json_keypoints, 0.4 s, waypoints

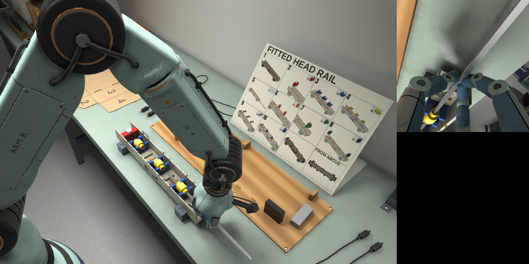R 323 -215 42, 2 16 -99, -98 21 1, 1, tips 0 -12 146, 3 4 145, -7 4 144. Base. Camera -44 -484 752, 57 46 -67, 61 -79 -2
{"arm": {"points": [320.5, -233.6, 160.4, 333.5, -216.7, 41.8, 312.9, -212.3, 42.0], "thumb": [0.0, -12.1, 146.3], "index": [3.0, 4.3, 144.8], "middle": [-7.1, 4.3, 144.0]}, "base": [0.0, 0.0, 0.000]}

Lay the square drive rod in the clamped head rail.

{"arm": {"points": [322.8, -212.8, 162.6, 343.2, -199.1, 43.8, 309.2, -191.5, 44.0], "thumb": [0.0, 8.8, 133.8], "index": [-18.7, -10.7, 126.1], "middle": [14.2, -7.8, 128.0]}, "base": [0.2, 0.1, 0.000]}
